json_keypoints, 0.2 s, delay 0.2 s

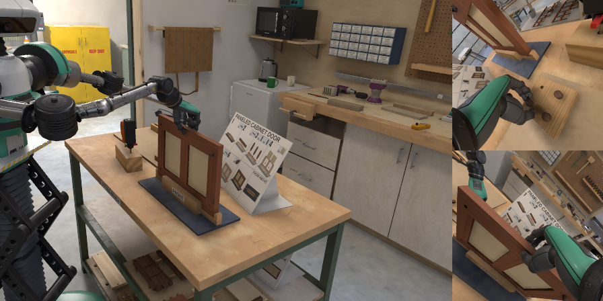R 552 177 280, 5 7 -100, 56 82 9, 12, tips 20 43 120, 22 72 125, 3 68 124, -10 40 66, -21 39 60. L 436 508 52, 0 0 -100, -26 97 0, 24, tips 15 -27 125, 24 -66 126, 6 -66 126, -10 -40 66, -21 -39 59. Base. Camera 829 -1026 700, -10 93 -37, 99 13 6
{"right": {"points": [545.6, 168.8, 399.8, 542.9, 163.9, 278.8, 561.2, 190.5, 281.7], "thumb": [20.3, 42.7, 119.8], "index": [22.5, 71.7, 124.7], "middle": [2.7, 68.4, 123.5], "ring": [-10.0, 40.3, 66.3], "little": [-20.9, 39.1, 59.5]}, "left": {"points": [436.0, 508.4, 172.3, 430.1, 529.0, 52.2, 441.3, 486.7, 52.4], "thumb": [15.3, -27.1, 124.6], "index": [23.7, -65.7, 125.7], "middle": [6.4, -66.0, 125.7], "ring": [-9.6, -40.1, 65.9], "little": [-21.1, -39.2, 59.3]}, "base": [0.0, 0.0, 0.000]}

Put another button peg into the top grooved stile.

{"right": {"points": [545.8, 168.8, 399.5, 546.4, 168.9, 279.1, 557.7, 185.3, 280.8], "thumb": [22.0, 71.3, 101.7], "index": [21.3, 50.5, 118.1], "middle": [4.2, 50.9, 116.0], "little": [-21.4, 39.0, 58.9]}, "left": {"points": [436.2, 508.3, 172.3, 432.2, 521.3, 52.2, 439.4, 494.2, 52.3], "thumb": [15.4, -34.8, 124.6], "index": [23.7, -55.2, 125.9], "middle": [6.4, -56.5, 125.8], "ring": [-9.6, -40.1, 66.0], "little": [-20.8, -39.2, 59.3]}, "base": [-0.1, 0.1, 0.000]}
